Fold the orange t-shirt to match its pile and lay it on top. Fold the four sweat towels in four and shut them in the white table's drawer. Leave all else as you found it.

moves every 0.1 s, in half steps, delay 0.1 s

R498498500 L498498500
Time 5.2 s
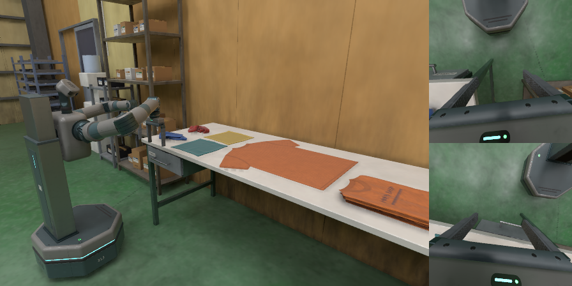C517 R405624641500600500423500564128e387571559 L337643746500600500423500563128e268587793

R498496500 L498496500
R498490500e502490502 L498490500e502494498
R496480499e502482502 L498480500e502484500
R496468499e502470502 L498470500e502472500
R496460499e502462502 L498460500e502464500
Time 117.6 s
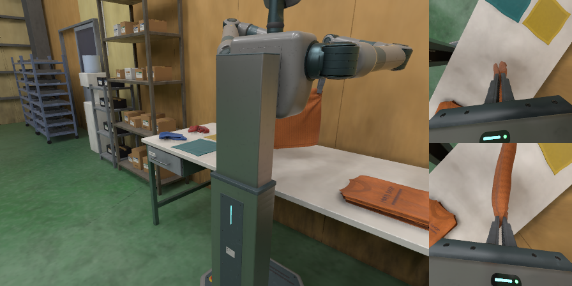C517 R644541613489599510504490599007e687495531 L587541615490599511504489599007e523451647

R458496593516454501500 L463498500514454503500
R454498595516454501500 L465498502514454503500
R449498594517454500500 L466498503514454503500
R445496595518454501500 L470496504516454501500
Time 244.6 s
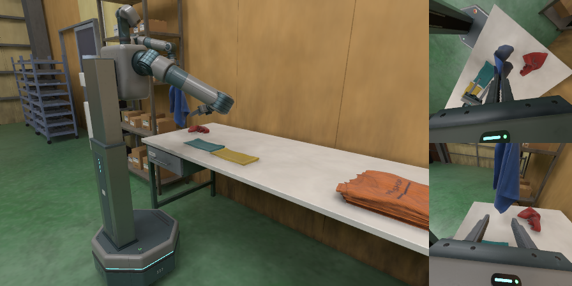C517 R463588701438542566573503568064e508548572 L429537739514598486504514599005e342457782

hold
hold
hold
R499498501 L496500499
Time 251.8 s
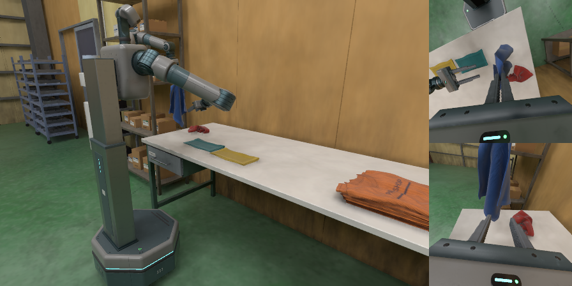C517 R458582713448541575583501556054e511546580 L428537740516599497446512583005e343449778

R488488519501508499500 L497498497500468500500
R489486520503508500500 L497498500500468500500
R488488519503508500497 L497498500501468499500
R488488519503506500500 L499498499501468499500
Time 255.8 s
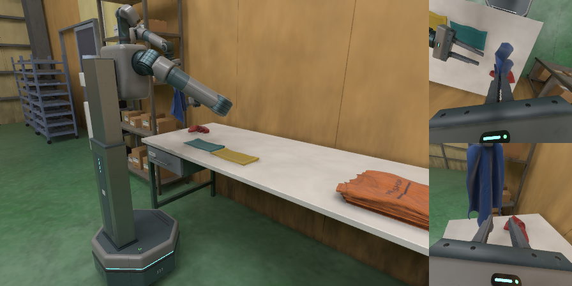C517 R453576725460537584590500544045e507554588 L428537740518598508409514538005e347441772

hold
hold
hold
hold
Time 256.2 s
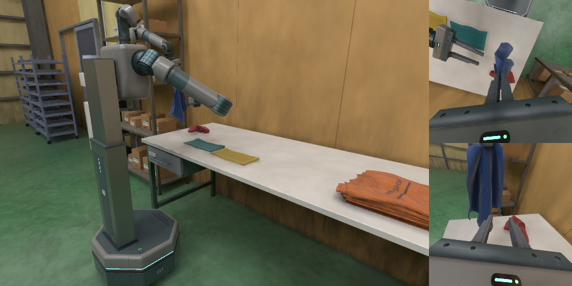C517 R453576725460537584590500544045e507554588 L428537740518598508409514538005e347441772

hold
hold
hold
hold
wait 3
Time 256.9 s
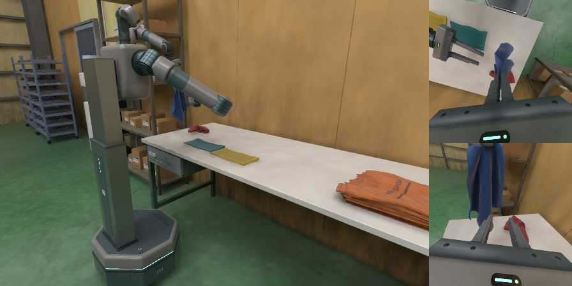C517 R453576725460537584590500544045e507554588 L428537740518598508409514538005e347441772

hold
hold
hold
hold
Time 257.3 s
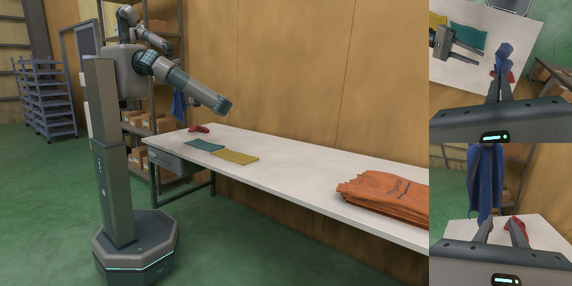C517 R453576725460537584590500544045e507554588 L428537740518598508409514538005e347441772

hold
hold
hold
hold
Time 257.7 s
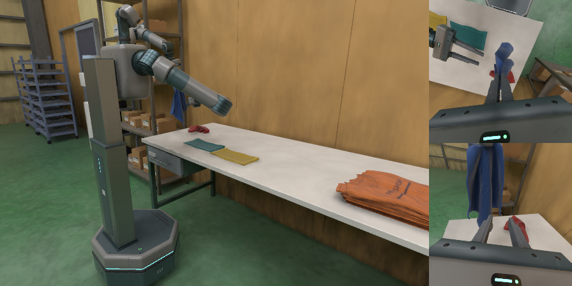C517 R453576725460537584590500544045e507554588 L428537740518598508409514538005e347441772

hold
hold
R497498500
R492502509e503498514
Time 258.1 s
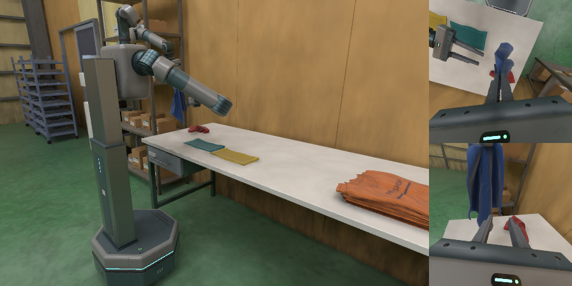C517 R453576725460537584590500544045e507554588 L428537740518598508409514538005e347441772

R486506517e501504525
R482512527e494512536
R478514535e489520541
R478516537499500501500e486522544
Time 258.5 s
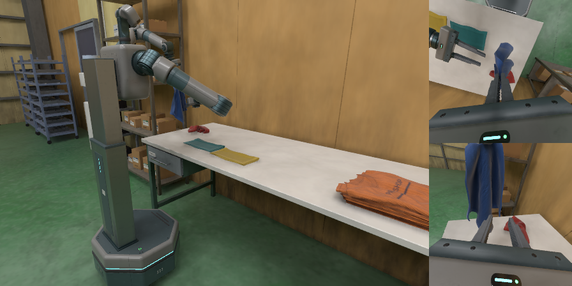C517 R452577727460537584590500544045e507555591 L428537740518598508409514538005e347441772

R477518539
R477518539
R477518539
R477516539
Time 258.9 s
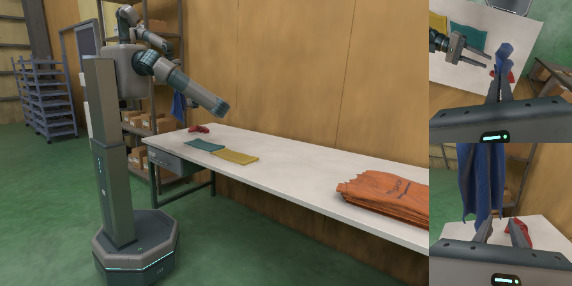C517 R448580734459537583590501544045e504559598 L428537740518598508409514538005e347440772

R478516537
R477516539
R478516537
R481514535
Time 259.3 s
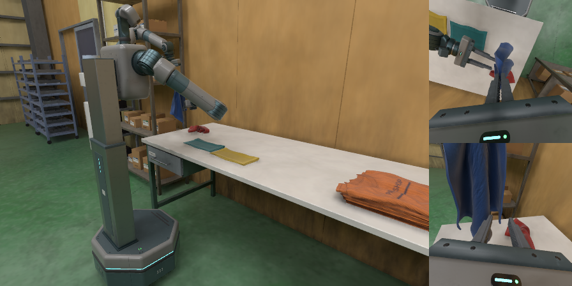C517 R445583741459537583590501544045e501563605 L428537740518598508409514538005e347440772

R485510527
R491506516
hold
hold
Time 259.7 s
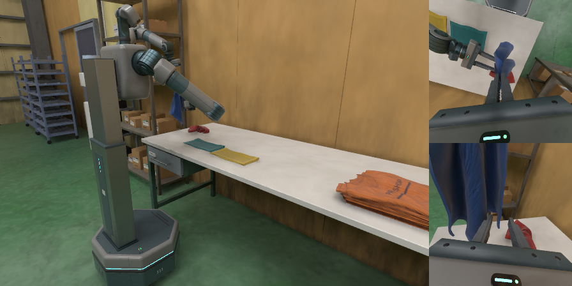C517 R442586746459537583590501544045e498566610 L428537740518598508409514538005e347440772

hold
hold
hold
hold
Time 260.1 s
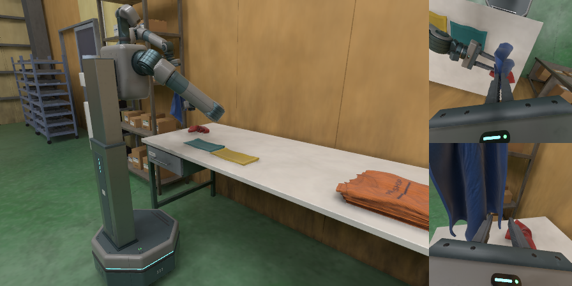C517 R442586747459538583590501544045e498566611 L428537740518598508409514538005e347440772

hold
hold
R497498497500498500475
hold
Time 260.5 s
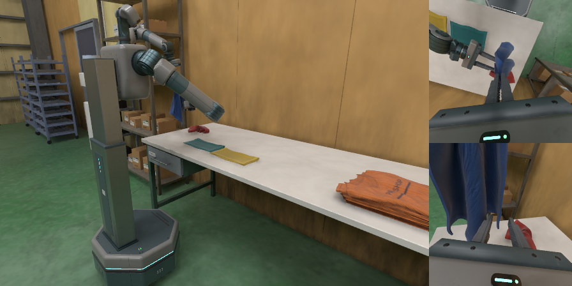C517 R442586747459538583590501544045e498566611 L428537740518598508409514538005e347440772

hold
R499498499
hold
R499498499500500500480
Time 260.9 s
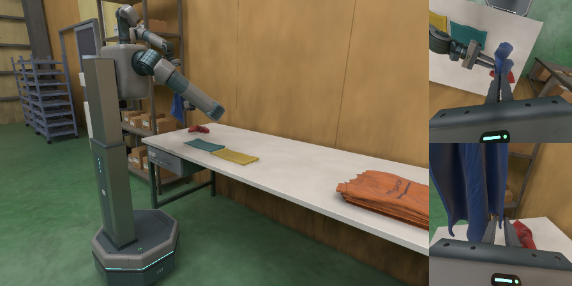C517 R442586747459538583590501544020e498565611 L428537740518598508409514538005e347440772

hold
hold
hold
hold
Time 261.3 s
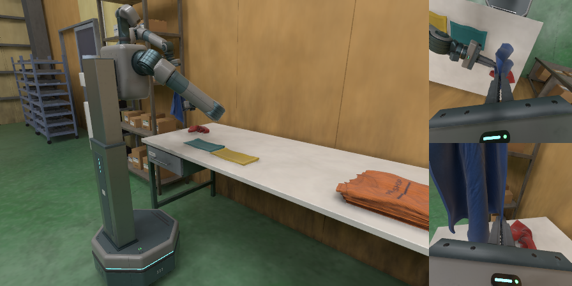C517 R442586747459538583590501544003e499565611 L428537740518598508409514538005e347440772

hold
hold
hold
hold
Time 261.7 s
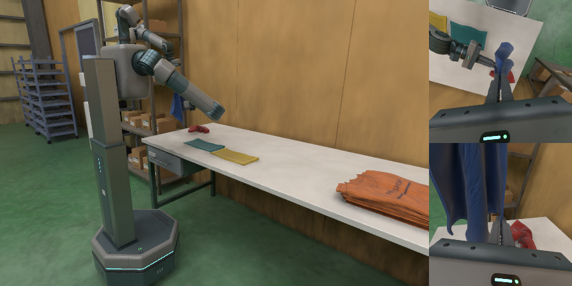C517 R442586747459538583590501544003e499565611 L428537740518598508409514538005e347440772

hold
hold
hold
hold
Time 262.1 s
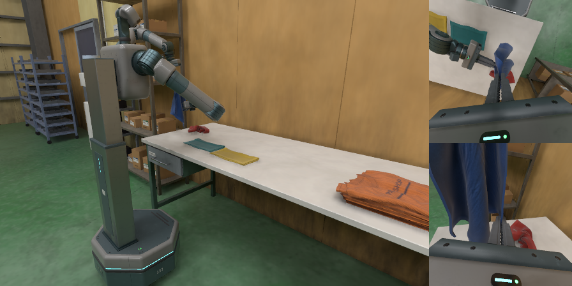C517 R442586747459538583590501544003e499565611 L428537740518598508409514538005e347440772

hold
hold
hold
hold
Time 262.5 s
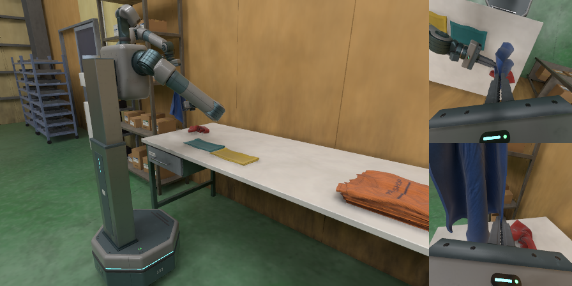C517 R442586747459538583590501544003e499565611 L428537740518598508409514538005e347440772

hold
hold
hold
hold
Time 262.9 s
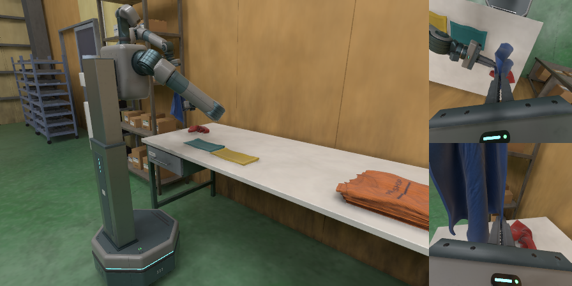C517 R442586747459538583590501544003e499565611 L428537740518598508409514538005e347440772

hold
hold
hold
hold
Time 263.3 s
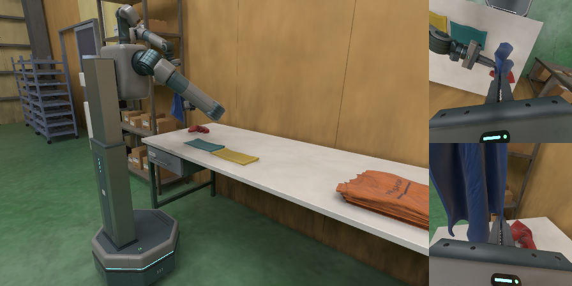C517 R442586747459538583590501544003e499565611 L428537740518598508409514538005e347440772

hold
hold
hold
hold
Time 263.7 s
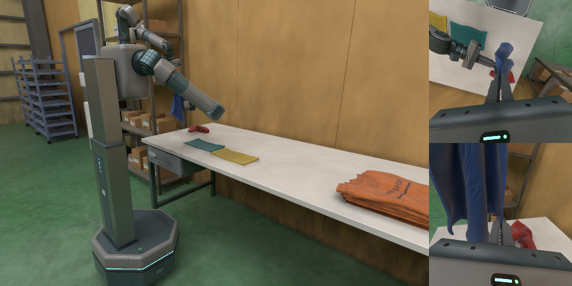C517 R442586747459538583590501544003e499565611 L428537740518598508409514538005e347440772

hold
hold
hold
hold
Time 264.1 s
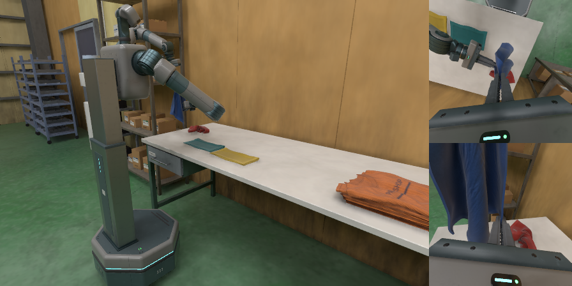C517 R442586747459538583590501544003e499565611 L428537740518598508409514538005e347440772

hold
R498498490497500497500 L490500502497508500500
R495498482496498496500 L480502506494518500500
R492500473491496495500 L471506511492528500500
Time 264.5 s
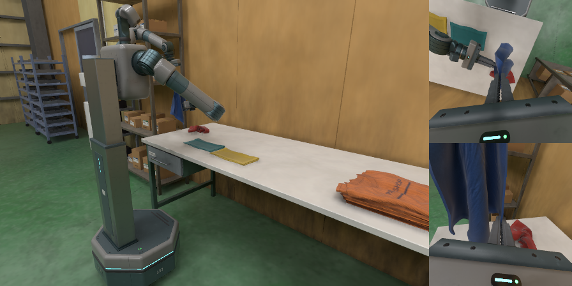C517 R442586746459539582589500545003e499565610 L427537740518598506410514542005e344442774

R489502471490494493500 L464508512490534499500
R488500469487492493500e523470502 L462510511491538497500
R488500466487492493500e524466504 L461510510491538497500
R488498464484492493500 L462512508491540497500
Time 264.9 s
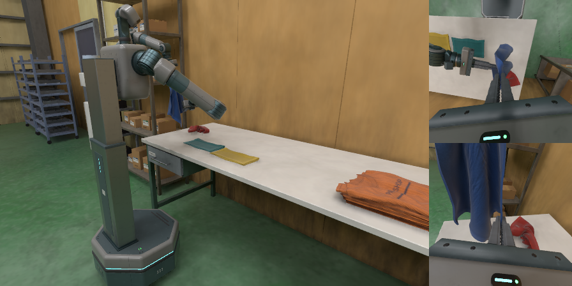C517 R440586741457546578588500548003e502562610 L421539743520598497421518559005e334450779

R486498459484492493500 L462512505491540497500
R486498459484490493500 L463514504491540495500e445546517
R485498458483490492500 L463514501493540493500
R485498458481490493500 L462514500491540492500
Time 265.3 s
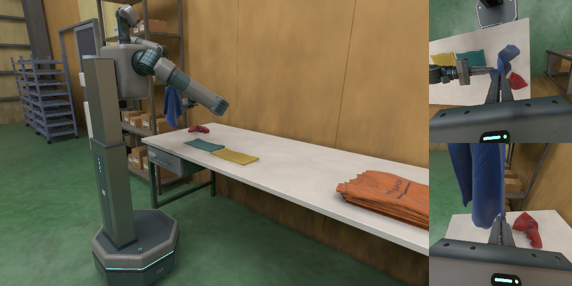C517 R438586735456553572586501551003e504558610 L416541744520597488435522573005e326456782

R483496457481490493500 L460516498491540492500
R483492457479490494500 L460518496491540492500
R480490454479488494500 L460518496493540490500
R480486451477488492500 L460520493493540487500
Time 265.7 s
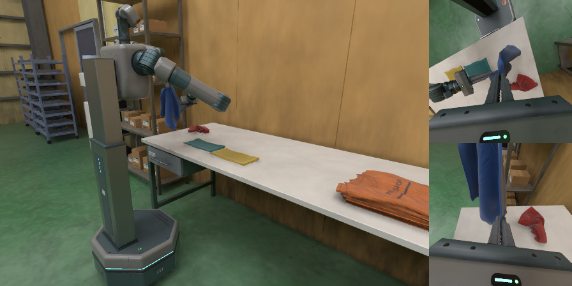C517 R436586728455563563583504556003e507553611 L409544744521595479455529584005e316465783

R479486450477488492500 L459522491493538487500
R479482450476488494500 L459522489493538487500
R477482451476488494500 L459522489493538487500
R477480448474488495500 L459524486492538485500
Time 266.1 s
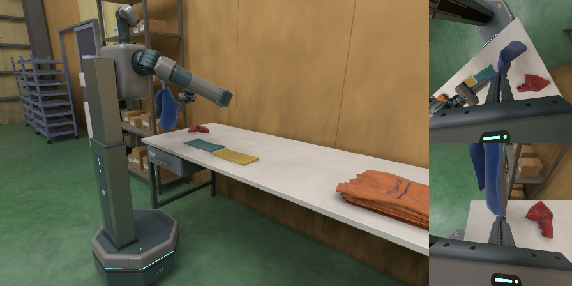C517 R432583720454572551580508560003e510547615 L402548743523593470477535591005e307473784

R477480448473486494500 L460526484492538485500e453540494
R474480448473486494500 L460528481495538485500e457534493
R473480450471486492500e507450551 L460528481495538485500
R473478450470486494500 L460530479495538485500
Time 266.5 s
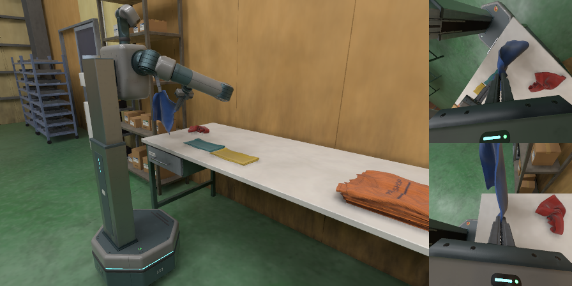C517 R428580712453581536575515564003e512540621 L395553741523589461501540592005e298481783

R473476450469488492500 L461530477497538483500
R470474450469486492500 L462532476497536483500
R470472450467486491500 L461534474497536483500
R470468450466486493500 L460536473497536483500
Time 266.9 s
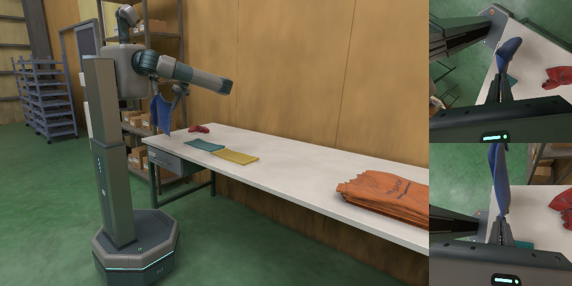C517 R423577704455588518571523566003e512532631 L389559738522586454525541588005e292487781

R469468449463486493500 L458538472498538482500
R467466450463486493500 L459540470497536480500
R467466450463486493500 L461540469498536482500
R470468456467486494500 L465536473498530484500
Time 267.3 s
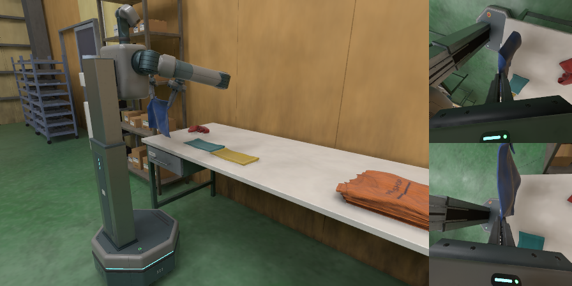C517 R418571696459591495567534566003e509524642 L382566733521582447547539579005e286492779

R475474463473490494500 L472528477500524486500
R485482475483494498500 L483518484500516492500
hold
R498496493497498500500
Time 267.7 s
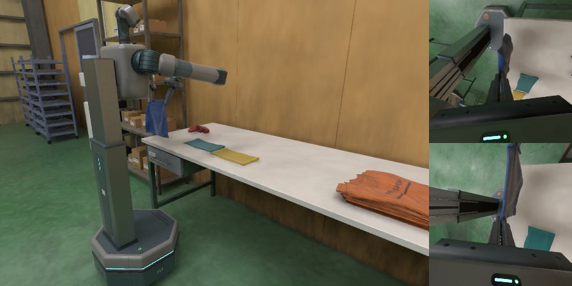C517 R414567691463590480565541564003e505519652 L377571730520581444560535572004e283496778

hold
hold
hold
hold
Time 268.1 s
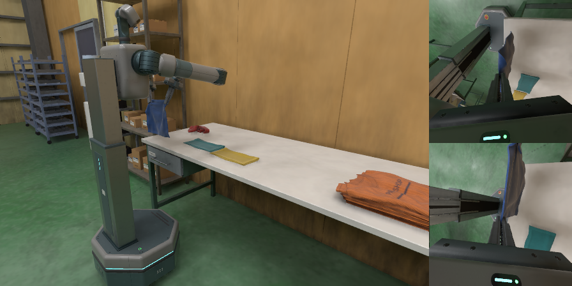C517 R414567691463590479565542564003e505519653 L377571730519581444560535572004e283496778

hold
hold
hold
hold
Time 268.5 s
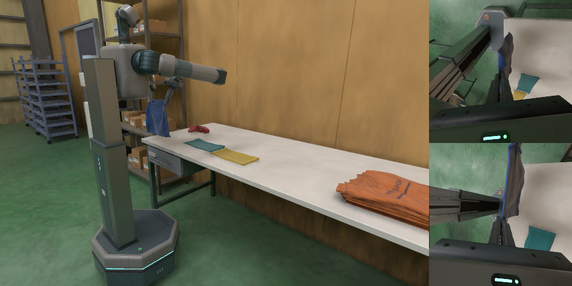C517 R414567691463590479565542564003e505519653 L377571730519581444560535572004e283496778

hold
hold
hold
hold
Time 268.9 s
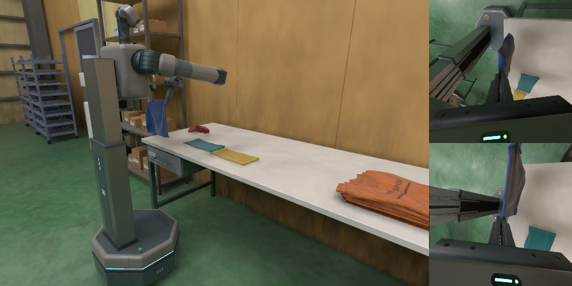C517 R414567691463590479565542564003e505519653 L377571730519581444560535572004e283496778

hold
hold
hold
hold
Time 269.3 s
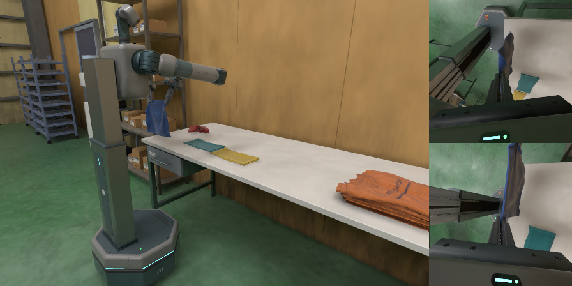C517 R414567691463590479565542564003e505519653 L377571730519581444560535572004e283496778

hold
hold
hold
hold
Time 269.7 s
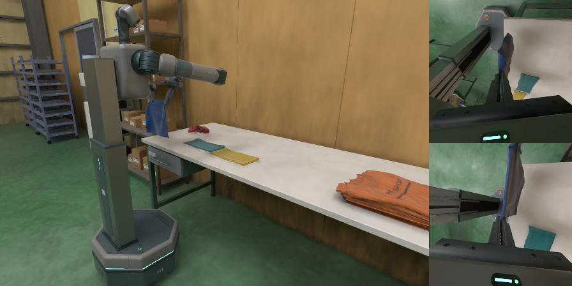C517 R414567691463590479565542564003e505519653 L377571730519581444560535572004e283496778

hold
hold
hold
hold
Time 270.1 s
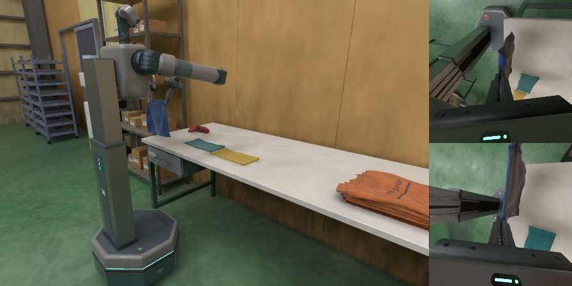C517 R414567691463590479565542564003e505519653 L377571730519581444560535572004e283496778

hold
hold
hold
hold
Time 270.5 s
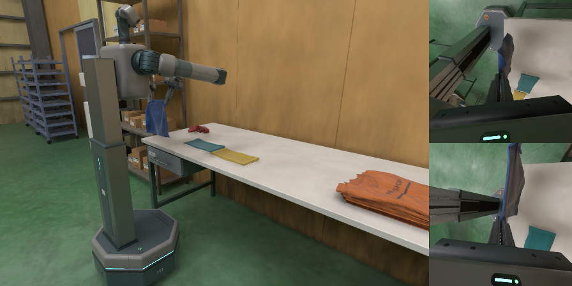C517 R414567691463590479565542564003e505519653 L377571730519581444560535572004e283496778

hold
hold
hold
hold
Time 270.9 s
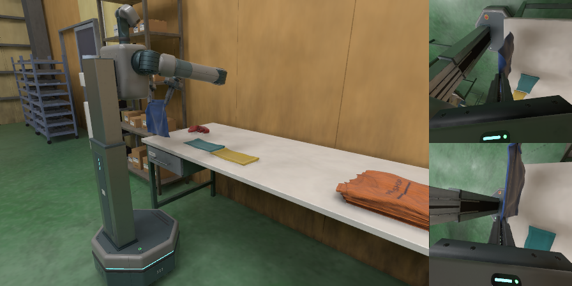C517 R414567691463590479565542564003e505519653 L377571730519581444560535572004e283496778

hold
hold
hold
hold
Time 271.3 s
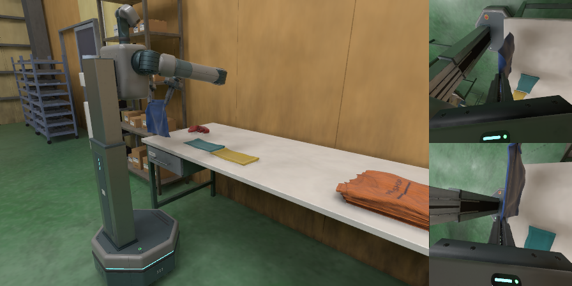C517 R414567691463590479565542564003e505519653 L377571730519581444560535572004e283496778

hold
hold
hold
hold
